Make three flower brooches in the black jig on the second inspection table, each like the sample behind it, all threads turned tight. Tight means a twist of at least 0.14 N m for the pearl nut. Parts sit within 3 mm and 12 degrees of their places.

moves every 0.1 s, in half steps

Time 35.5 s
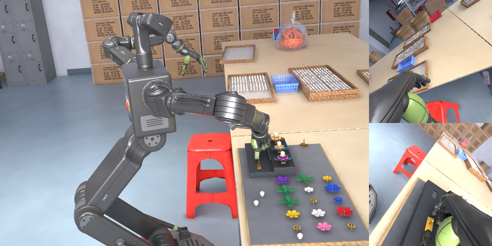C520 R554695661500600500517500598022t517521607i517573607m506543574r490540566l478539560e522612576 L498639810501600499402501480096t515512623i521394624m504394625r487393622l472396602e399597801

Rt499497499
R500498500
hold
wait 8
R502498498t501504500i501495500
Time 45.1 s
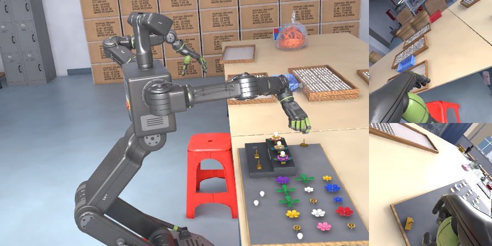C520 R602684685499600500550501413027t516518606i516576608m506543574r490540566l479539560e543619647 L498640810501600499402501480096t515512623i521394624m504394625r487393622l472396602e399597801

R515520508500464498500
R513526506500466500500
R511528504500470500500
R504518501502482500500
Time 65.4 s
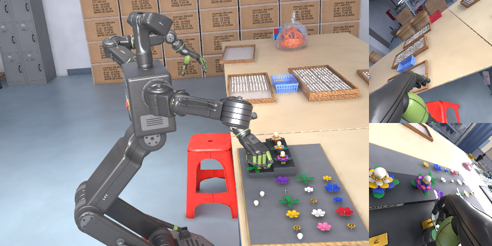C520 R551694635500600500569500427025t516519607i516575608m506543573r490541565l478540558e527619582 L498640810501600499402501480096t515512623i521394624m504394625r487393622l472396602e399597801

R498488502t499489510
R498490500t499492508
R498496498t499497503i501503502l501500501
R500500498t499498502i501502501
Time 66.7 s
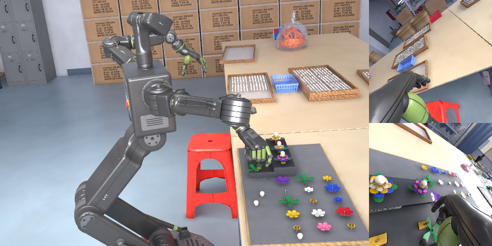C520 R551688635500600500569500427042t516508618i515585619m506543574r490541566l479540560e527617581 L498640810501600499402501480096t515512623i521394624m504394625r487393622l472396602e399597801

R490476489500486500500t501512489i501488489
R481490479500474500500
R476500475500468500500t501509492i501491495
R476504475500468500500t501506498i501494499
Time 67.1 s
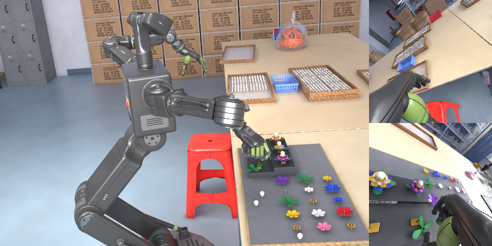C520 R547685632500600500580500440023t516520607i516573608m506543574r490541566l479540560e520615574 L498640810501600499402501480096t515512623i521394624m504394625r487393622l472396602e399597801

R481514483500476500500t501503500i501495500
R488524488500484500500t500502500
R495518493500490500500
Rt500503500i500499500
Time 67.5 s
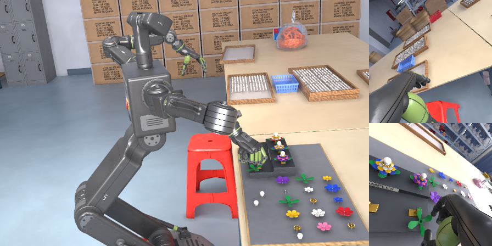C520 R544689629500600500588500452017t517523607i517568608m506543574r490541566l479540560e514617568 L498639810501600499402501480096t515512623i521394624m504394625r487393622l472396602e398597801

Rt500500499i500497499m500500499r500500499l500500499
Rt501502500i500499500m499500500r500499500l500499500
Rt500501499i500498499
Rt500502500i500501500m500500501
R502502500
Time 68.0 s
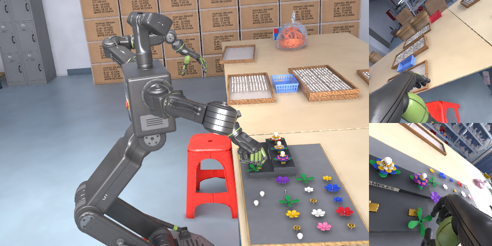C520 R544689629500600500588500452014t517526606i517566607m506543574r490540566l479539560e513617568 L498639810501600499402501480096t515512623i521394624m504394625r487393622l472396602e399597801

R507508505
R511516508500502500500e521498517
R511522508
R509522507
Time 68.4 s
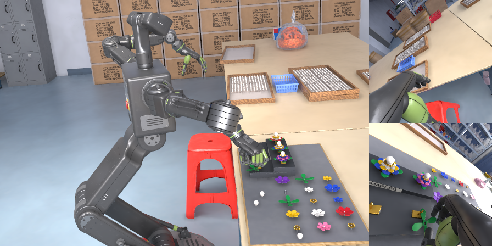C520 R546692630500600500587500451014t517527606i517567607m506543574r490540566l479539560e517618571 L498639810501600499402501480096t515512623i521394624m504394625r487393622l472396602e398597801

R505522503
R502520500
R500514498
hold
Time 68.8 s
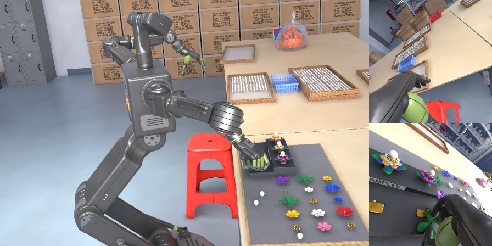C520 R547696631500600500587499451014t517527606i517567607m506543574r490540566l479539560e518619572 L498639810501600499402501480096t515512623i521394624m504394625r487393622l472396602e399597801

hold
Rt500499501
Ri499501501
R500504498i499501502
R502506498
R500506498500500502500
Rt501499501
hold
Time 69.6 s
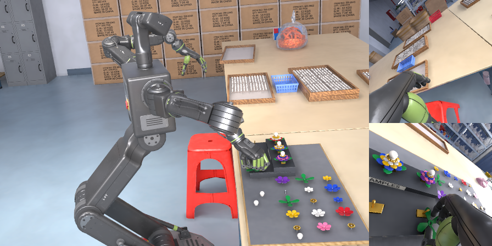C520 R547696631500600500587500451014t517526606i517567607m506543574r490540566l479539560e518619572 L498640810501600499402501480096t515512623i521394624m504394625r487393622l472396602e398597801

hold
R500504498i500502502
R500502498t501504501i500496502
Rt500505500i500496501
Ri500495500
Ri501495500
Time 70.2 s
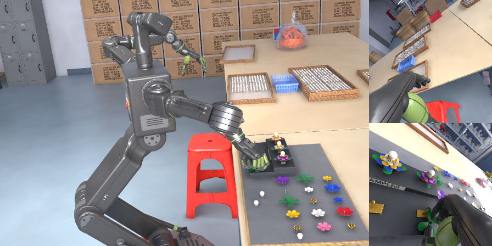C520 R547696631500600500587500451008t517530606i518563608m506543574r490540566l479539560e518619572 L498640810501600499402501480096t515512623i521394624m504394625r487393622l472396602e398597801

Rt500502500i501495500
hold
Rt500503500i500495501
Rt500504499i500495500
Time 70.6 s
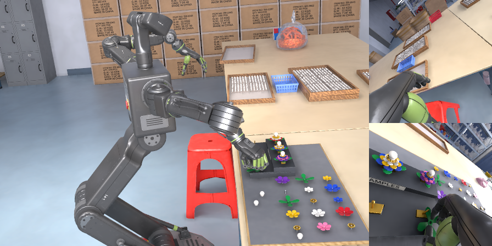C520 R547696631500600500587500451006t517531607i518560608m506543574r490540566l479539560e518619572 L498639810501600499402501480096t515512623i521394624m504394625r487393622l472396602e398597801

hold
Rt500505499i501494500
hold
hold
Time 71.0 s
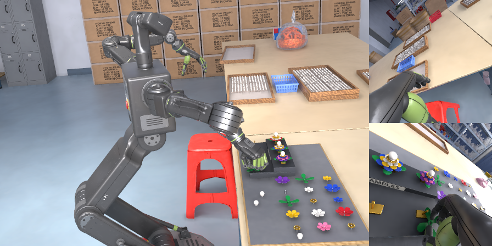C520 R547695631500600500587500451005t517531608i518559609m506543574r490540566l479539560e518619572 L498640810501600499402501480096t515512623i521394624m504394625r487393622l472396602e398597801

Rt501502499i501493499
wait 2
Rt500503498i500497498
Rt500505497i500496497m500500497r500501498l500501498
Rr500500497
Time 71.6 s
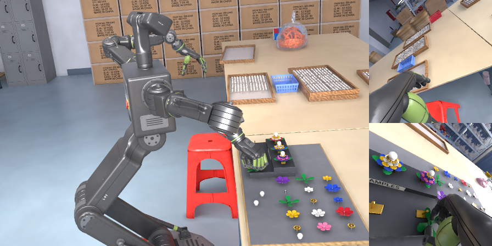C520 R547695631500600500587500451004t517531608i518558609m506543574r490540566l479539559e518619572 L498640810501600499402501480096t515512623i521394624m504394625r487393622l472396602e398597801

Ri501495498m500500497l501500497
Rm500500497r500500497l500500498
hold
R499502496
R500494498
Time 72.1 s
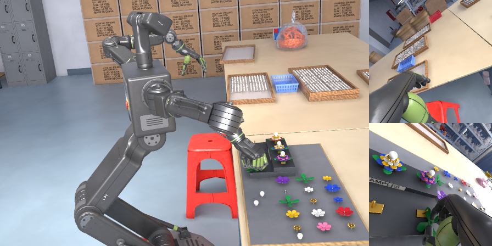C520 R547696631500600500587500451004t518532607i518558608m506543569r490540562l478539556e518619572 L498640810501600499402501480096t515512623i521394624m504394625r487393622l472396602e398597801

R500480498m500500499r500501499l501501499
R502456500500504500500
R500444502500508500500
R501460504500518500500
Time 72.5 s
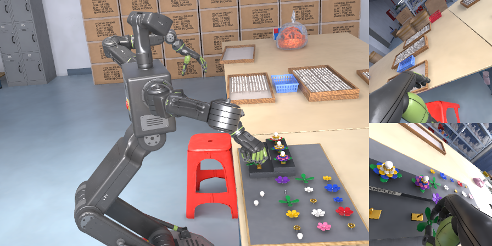C520 R546688631500600500586500449004t518532608i518558609m506543569r491541561l479540555e517616571 L498639810501600499402501480096t515512623i521394624m504394625r487393622l472396602e398597801

R501480506500530500500
R501492508498536500500
R499494508498534500500e536494535
R499496506500520500500e522490525
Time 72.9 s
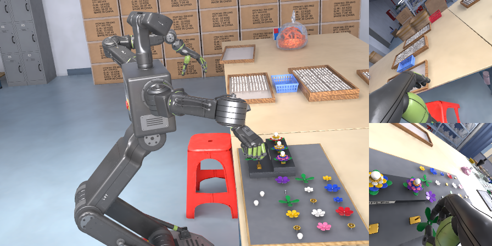C520 R546685633500600500571500429004t518532608i518558609m506543569r491541561l479540555e524615578 L498640810501600499402501480096t515512623i521394624m504394625r487393622l472396602e398597801

R500498500
hold
hold
hold
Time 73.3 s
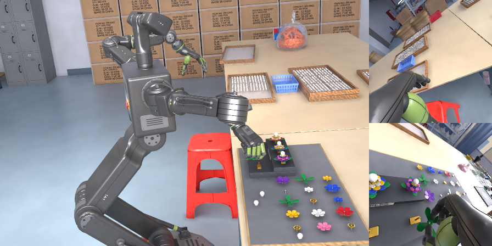C520 R546685633500600500569500428004t518532608i518558609m506543569r491541561l479540555e524614579 L498640810501600499402501480096t515512623i521394624m504394625r487393622l472396602e399597801

hold
R513504506500502500500
R526508512500504500500
R524512511500504500500
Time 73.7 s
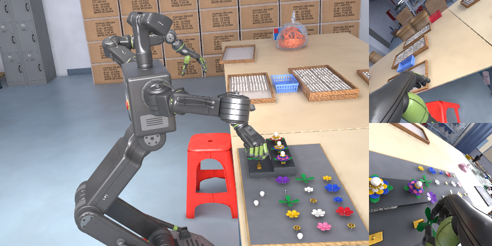C520 R550686635500600500568500426004t518532608i518558609m506543569r491541561l479540555e526615581 L498640810501600499402501480096t515512623i521394624m504394625r487393622l472396602e398597801

R517512508
R509512503
R502510500
R500510498
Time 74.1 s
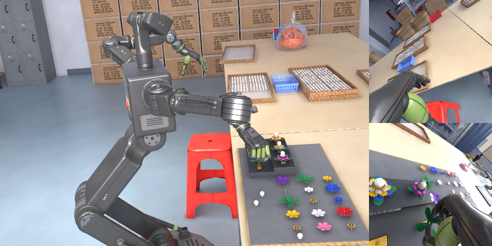C520 R551688635500600500567500426004t518532608i518558609m506543569r491541561l479540555e528616582 L498640810501600499402501480096t515512623i521394624m504394625r487393622l472396602e398597801

R500510498
R500516498
R500520498
R500518500
